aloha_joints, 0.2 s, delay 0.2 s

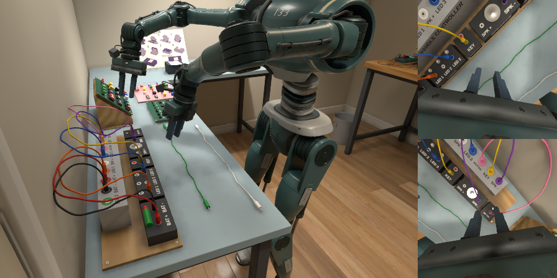R joints 94 45 -100 91 88 -66 -13, 557 -204 1041, 26 16 -95, 85 -51 14, 28. L joints 93 15 -115 103 68 -59 41, 440 -12 947, 28 -14 -95, -81 -56 -16, 28. Torso joints 487. Base. Camera 609 776 1365, -31 -82 -48, -94 35 0
[1.616, 0.257, -2.000, 1.798, 1.193, -1.027, 0.708, 0.25, 1.645, 0.790, -1.748, 1.594, 1.543, -1.149, -0.230, 0.25, 0.487, 0.000, 0.000, 0.000]

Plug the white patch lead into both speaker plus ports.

[1.705, 0.312, -2.098, 1.941, 1.416, -1.263, 0.450, 0.25, 1.704, 0.778, -1.916, 1.889, 1.406, -1.402, -0.101, 0.25, 0.486, 0.000, 0.000, 0.000]
